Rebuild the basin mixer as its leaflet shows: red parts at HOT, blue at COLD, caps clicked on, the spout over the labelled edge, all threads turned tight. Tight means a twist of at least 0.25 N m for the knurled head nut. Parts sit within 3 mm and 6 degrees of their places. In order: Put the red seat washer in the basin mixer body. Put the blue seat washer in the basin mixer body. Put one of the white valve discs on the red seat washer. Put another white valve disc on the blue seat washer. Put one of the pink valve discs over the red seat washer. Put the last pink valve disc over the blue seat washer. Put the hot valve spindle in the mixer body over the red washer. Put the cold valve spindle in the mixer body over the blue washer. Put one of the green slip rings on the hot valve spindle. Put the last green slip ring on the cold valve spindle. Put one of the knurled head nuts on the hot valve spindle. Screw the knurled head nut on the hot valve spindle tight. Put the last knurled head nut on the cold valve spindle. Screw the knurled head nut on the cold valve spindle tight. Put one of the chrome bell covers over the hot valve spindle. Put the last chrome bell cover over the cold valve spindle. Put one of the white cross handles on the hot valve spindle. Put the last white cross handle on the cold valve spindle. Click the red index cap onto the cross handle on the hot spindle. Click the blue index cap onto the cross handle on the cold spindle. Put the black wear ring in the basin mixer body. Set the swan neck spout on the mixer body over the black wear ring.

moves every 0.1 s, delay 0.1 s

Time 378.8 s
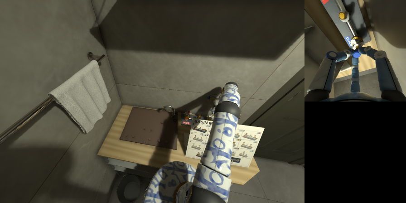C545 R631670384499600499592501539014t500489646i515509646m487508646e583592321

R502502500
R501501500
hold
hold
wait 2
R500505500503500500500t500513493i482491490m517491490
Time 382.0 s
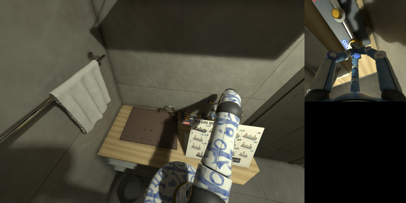C545 R632679385500600507592497539012t500490645i515509646m488507645e583590321

R499508500
Rm523490486
hold
R499502501
R499498501
R499497501
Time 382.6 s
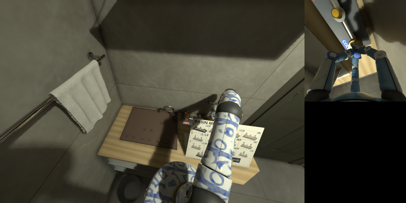C545 R631679384500600506592498539012t500490645i515508646m488507644e583590321

R500496500
hold
hold
hold
R500499500
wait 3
R500500500
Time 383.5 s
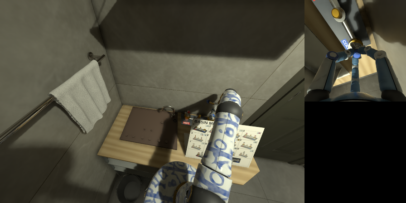C545 R631679384500600506592498539012t500490645i515508646m488507645e583590320

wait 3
Rt500513492i480490488m517493491
Rt500504498i494497497m505498498
Rt500499500i501500500m499500500
Rt500499500i501500500m499501500
Rt500498500i501501500m499500500
Rt500498500i502501500m499501500
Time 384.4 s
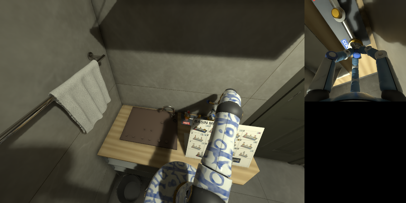C545 R631679384500600506592498539018t500486646i518510646m485509646e583590320

Rt500497500i502501500m498501500
hold
Ri500500499
Rt500496500i498500500
hold
Rt500496501i499500501m499500501
Rm499501501
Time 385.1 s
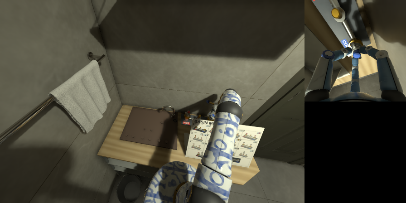C545 R631679384500600506592498539025t500480647i518510647m483510646e583590320

hold
Rm499500500
R500497500t500497500i502501500m497501500
R499489500t500491500i507504500m492504500
R497482499500499500500t500490500i509505500m491505500
R487481496500495500500
R475486493500491500500
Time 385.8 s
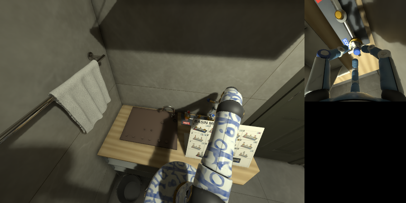C545 R629673384500600507591497541043t500470647i525515647m475514646e581585319

R459491490499486499500
R446496489498481499500
R440501490498478499500
R440505492498477499500
R440508494498475499500
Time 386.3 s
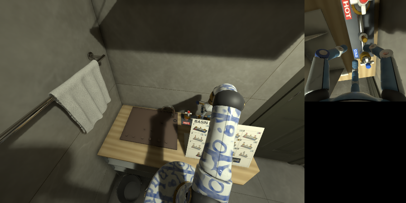C545 R602672379500600505572496570046t500469647i527515647m473515646e567568316

R440510497498474499500
R441513501498473500500
R443516503498472500500
R444519506498471500500
R445522509499470500500
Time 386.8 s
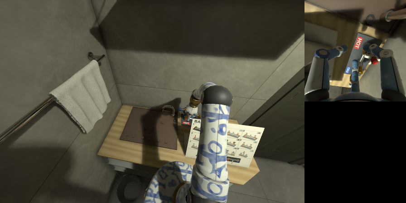C545 R574679380500600502534498594046t500469647i527515647m473515646e557566316

R448526513499469500500
R454529514499471500500
R468527512500479500500
R482522508500487500500
R492514504500494501500
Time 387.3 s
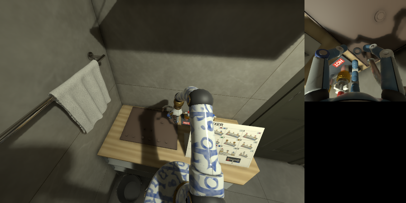C545 R552693386500600500486500599046t500469647i527515647m473515646e549576324

R497508502
R500503500501499500500
R500501500
hold
hold
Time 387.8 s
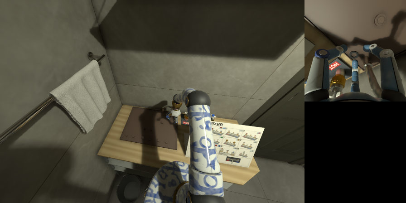C545 R550696387500600500482500598046t500469647i527515647m473515646e549579326

hold
R501507499500501500500
R502514498
R502515498
R501511498
R501508499
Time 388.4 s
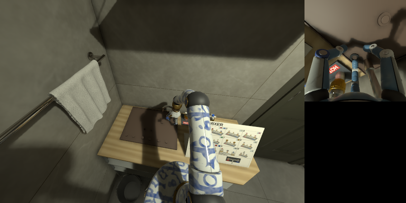C545 R551701386500600500483500599046t500469647i527515647m473515646e549582328

R500506500
R498503499
R496500497
R494499495
R492500494
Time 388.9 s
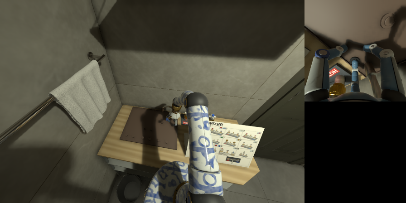C545 R550703386500600500483500599046t500469647i527515647m473515646e548583328

R490500493
R489500491
R489500491
R489500491
R491499494
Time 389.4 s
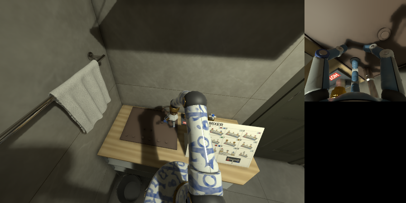C545 R545703382500600500483500599046t500469647i527515647m473515646e545580327

R495499496
R498496498
R501491500
R505484504
R509480507
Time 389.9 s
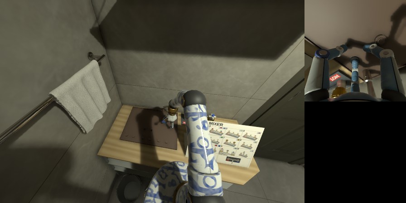C545 R543701380500600500483500599046t500469647i527515647m473515646e545577325

R509481507
R507485506
R504492504
hold
R500500500
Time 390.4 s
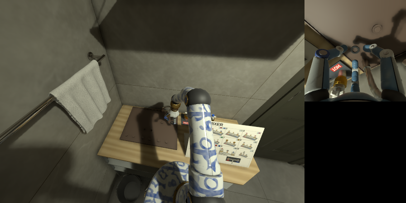C545 R546693383500600500483500599046t500469647i527515647m473515646e546575324

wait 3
Rt500497501i502501501m498501501
Rt500485504i513507504m487508504
Rt500470504i529517504m472517504
Rt500458499i537522499m463521500
Rt500465496i531518496m469518496
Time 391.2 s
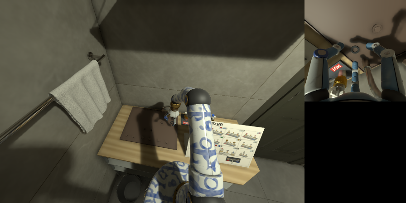C545 R546693383500600500483500599091t500446651i546527652m454527651e546575324

hold
hold
hold
Ri501501499
Rt500510500i496498500m504497500
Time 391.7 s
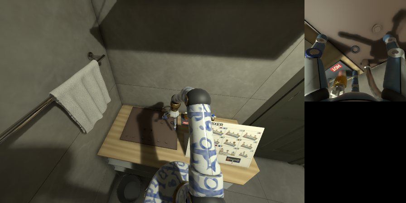C545 R546693383500600500483500599142t500418647i570541647m430541647e546575324

Rt500512500i491495500m509495500
Rt500510499i491494499m510494499
Rt500507499i492495499m509495499
Rt500506499i491495499m510495499
Rt500505500i490494500m511494500
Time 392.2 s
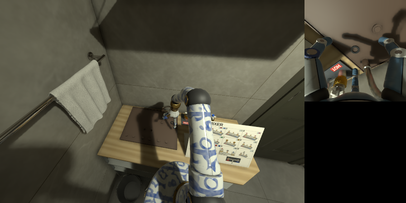C545 R546693383500600500483500599121t500432647i560534647m441534646e546575324

Rt500505500i489494500m511493500
Rt500506500i489494500m511493500
Rt500508500i489494500m511494500
Rt500508500i489494498m511494496
Rt500509500i490494494m511494492
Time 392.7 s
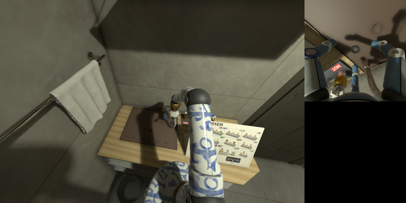C545 R546693383500600500483500599086t500443647i542525646m459524646e546575324

Rt500509500i490494490m511494488
Rt500509500i489494488m510494490
Rt500511494i496498494m504498494
Rt500512490i497498496m503498498
Rt500511488i497498499
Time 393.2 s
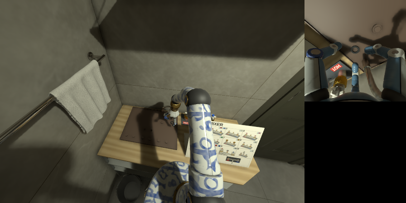C545 R546693383500600500483500599054t500459643i528516634m473516633e546575324

Rt500510493i500499500
Rt500505500i495497497m506496497
Rt500497502i499499499m501500500
Rt500500498m499501501
Rt500502496
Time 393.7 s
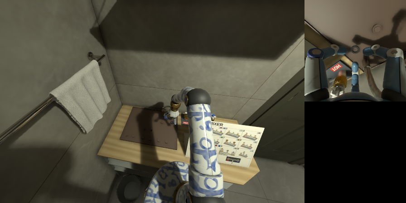C545 R546693383500600500483500599041t500469636i524514632m477513631e546575324

Rt500504497i494497498m505497498
Rt500500499i500501501m499500500
R501500500t500501500i501501501
hold
R501500501
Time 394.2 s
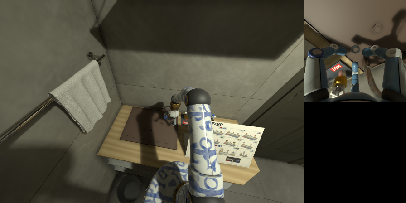C545 R546693383500600500483500599041t500470633i524514632m476514632e546575324

R501501501
R501501501500499500500
R502501501
hold
R501501501
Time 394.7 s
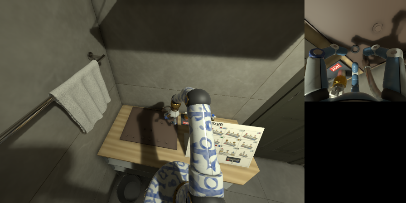C545 R547694384500600500482500598042t500471633i525514633m475514633e547576324

R501502501
R501502501500499500500
R501502500
R501502500
R501502501
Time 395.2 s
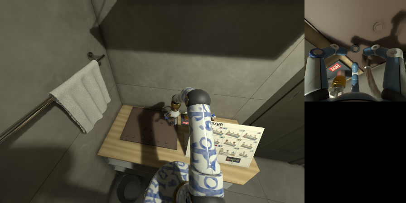C545 R547695384500600500481500598042t500471633i525514633m475514633e547577325

R501502501
R501502501500499500500
R501502501
R501502501
R501502501
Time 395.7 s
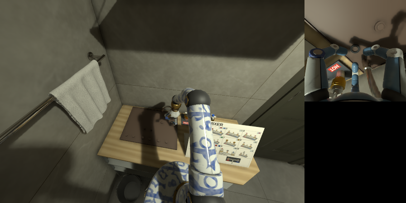C545 R548696385500600500480500598042t500471633i525514633m475514633e547578325

R501502501
R501502501500499500500
R501502500
R501503500
R501503500
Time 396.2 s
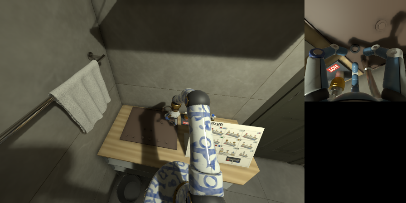C545 R548697385500600500479500598042t500471633i525514633m475514633e548579326

R501503501
R501503501500499500500
R501502501
R501502501
hold
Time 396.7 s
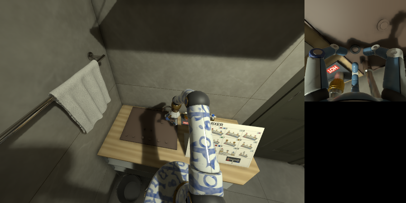C545 R549699385500600500479500598042t500471633i525514633m475514633e548580327

R501501500
hold
hold
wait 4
R500507500500498500500
R500514500500496500500
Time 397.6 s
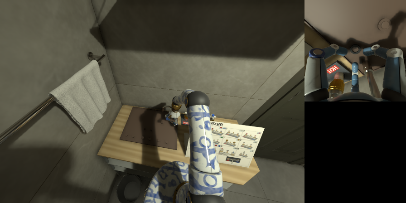C545 R549700386500600500478500598042t500471633i525514633m475514633e549581327

R500515500500496500500
R500512500500497500500
R500509499
R500506500
hold
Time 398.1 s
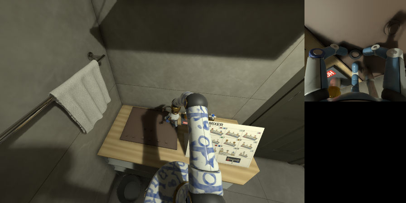C545 R549706386500600499473501596042t500471633i525514633m475514633e549585329

R500501500
hold
hold
R500500500
hold
hold
hold
R500501500
hold
R500500500
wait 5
Rt500502500i499499500m501500500
Rt500506500i496497500m504498500
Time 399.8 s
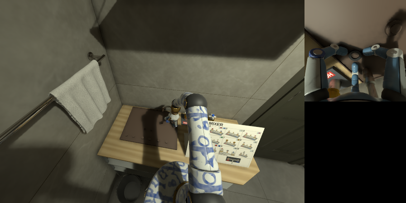C545 R549707386500600500473500596041t500472633i525514633m475514632e549586329

hold
Rt500504500i496498500m504498500
Rt500503500i495498500m504498500
Ri495498500m504498500
Rt500503500i496497500m504498500
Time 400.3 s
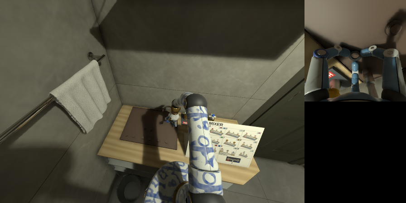C545 R549707386500600500473500596029t500478633i519511633m480512632e549586329

Rt500499500i500499500m502499500
Rt500500499i497498498m502499499
Rt500502498i495497497m504498497
hold
R500501500t500504499m504497498
Rt500503499m503498498
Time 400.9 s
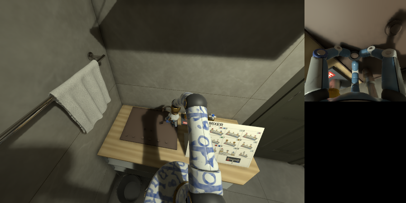C545 R549707386500600500473500596026t500478632i517510632m482510632e549586329

Rt500502499i497498499m503498499
Rt500503499
Ri496498498m504497498
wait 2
R500498500
R500496500
R500493500m503497498
R501489499t500502499i498498499m502498499
R503482498500502500500
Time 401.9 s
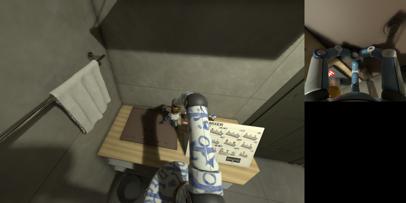C545 R549705386500600500473500596025t500478633i517510632m482510632e549585329

R508475496500504500500
R518465493500508500500
R529460491500513500500
R539461491500516500500
R546467494499516500500t500503498i497498498m503497498
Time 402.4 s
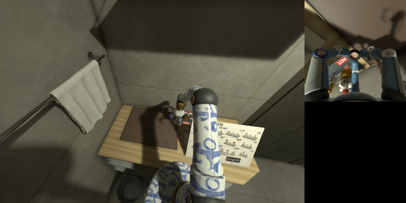C545 R559689383500600501488499599025t500478633i517510632m482510632e552573323

R551474499499514500500
R554479504500513500500m504497498
R555485508500511500500i497497498
R555491511500509500500
R555498515500507500500
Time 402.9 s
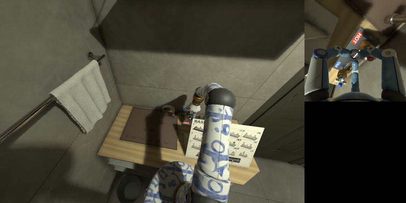C545 R589677384500600500513500599025t500478633i517509632m482510632e566571318

R552502517500505500500
R540507515
R525510511501501499500
R512509506
R505506502
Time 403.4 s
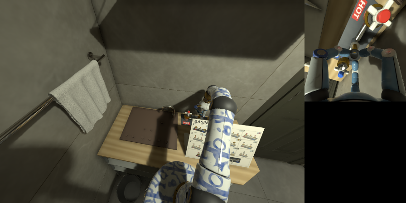C545 R607680390500600500518500598025t500478633i517509632m482510632e575585322

R501503501t500504498i496498498m503496498
hold
hold
hold
hold
R501505500499500504500
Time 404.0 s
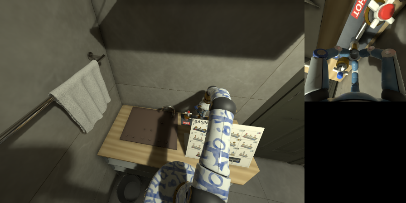C545 R608681390500600501518499598025t500478633i517509632m482510632e575585323

R502510500497500507500
R502512500497500507500
R500510501498500505500
R500508500
R501509500
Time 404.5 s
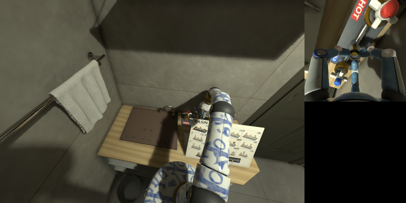C545 R608685390491600497518505598025t500478633i517509632m482510632e579594324

R500511500
R500515500
R500515500
R501512500
R500508500i497498499m503496497
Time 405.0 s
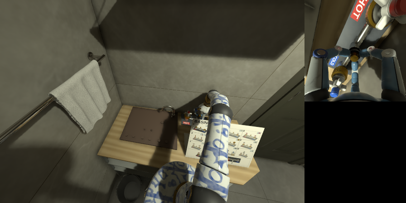C545 R608692390491600497518505598025t500478633i517509632m482510632e580599325

R500505500
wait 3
Rt500502499i499499499m502498499
Rt500501500i499500500m501500500
Rt500499500i501501500m499501500
Rt500498500i502501500m498501500
Rt500497500i503502500m497501500
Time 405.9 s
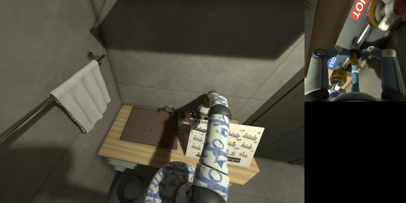C545 R608694390491600497518505598027t500477633i517510632m481510632e580600325

Rt500496500i503502500m497502500
R500500500t500498500i504502500
Ri503502500
hold
hold
hold
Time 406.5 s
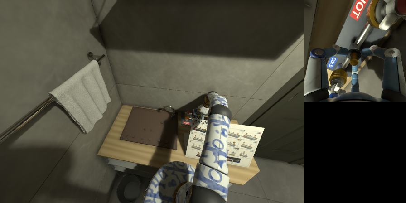C545 R608694390491600497518505598035t500474633i522513633m478512632e580600325

hold
R501491500
R502482500
R502471500
R499464500500498500500
R487458497501491499500
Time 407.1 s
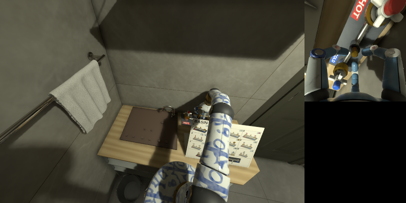C545 R608683391491600497517504598035t500474633i522513633m478512632e580593324

R473456492502482498500
R465454489503477496500
R463455488502476496500
R468463490501479496500
R475473493501484497500
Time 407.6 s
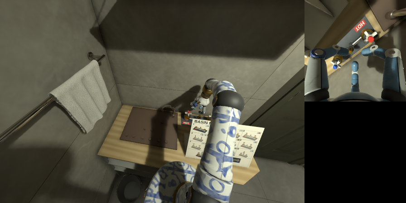C545 R594662386497600500484500599035t500474633i522513633m478512632e571572317

R484487496500490498500
R492497498499495499500
hold
hold
R500500499
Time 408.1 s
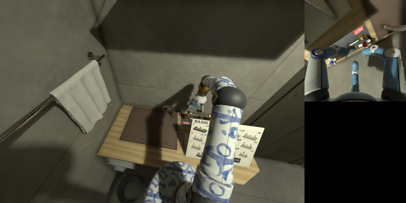C545 R588658385500600500471500596035t500474633i522513633m478512632e566564313

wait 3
Rt500498502i502501502m498502502
Rt500487510i512507510m488508511
Rt500468515i530517516m470518516
Rt500455512i540523512m460523512
Rt500463504i535520503m465520503
Rt500475498i521512498m479512498
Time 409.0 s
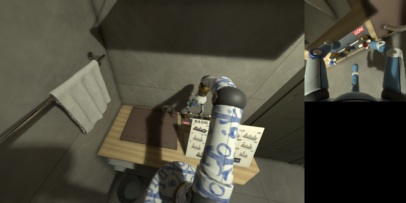C545 R588658385500600500471500596115t500435649i557532649m444533649e566564313

hold
hold
hold
R500499500500492500500t500509500i495497500m504497500
R500499500500483500500t500513500i490495500m509494500
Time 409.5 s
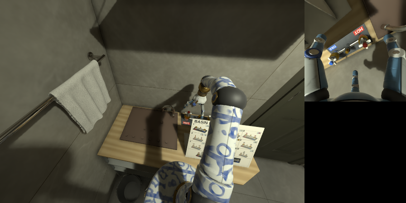C545 R588658385500600500471500596142t500418647i571541647m430541647e566564313

R500500500501480501500t500511500i491495500m510494500
R499500500501480501500t500508499i491495499m509495499
R499500501500481500500t500506499i491495499m509495499
R498500501500482500500t500505500i491495500m509495500
R496501502500484500500t500506500i490494500m510494500
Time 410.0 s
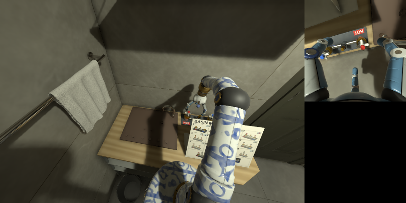C545 R588658385500600500438500579112t500435646i555532647m445531646e569565312

R495500502500486500500t500507500i489494500m511494500
R494501503500487500500t500508500i490494500m510494500
R493501503500488500500t500508500i490494500m510494500
R492501504500489500500t500508500i490494500m511494500
R491501504500490500500t500508500i490494500m511494500
